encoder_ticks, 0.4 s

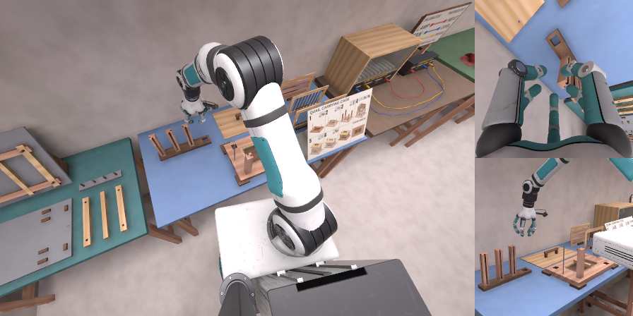R joints -23 38 90 -1 39 -79, 657 252 263, 20 8 -98, -22 97 3, 48, tips 0 -32 146, 30 -10 147, 19 26 146, -18 26 146, -30 -10 146. Torso joints 826. Base. Camera 7 174 937, 49 -10 -87, -19 -98 0
1786,2484,3068,2040,2496,1146,48,0,-32,146,30,-10,147,19,26,146,-18,26,146,-30,-10,146,826,0,0,2048

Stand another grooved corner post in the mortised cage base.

1738,2651,2807,2044,2714,1191,48,0,-33,147,30,-10,147,19,26,146,-18,26,146,-30,-10,147,826,0,0,2048
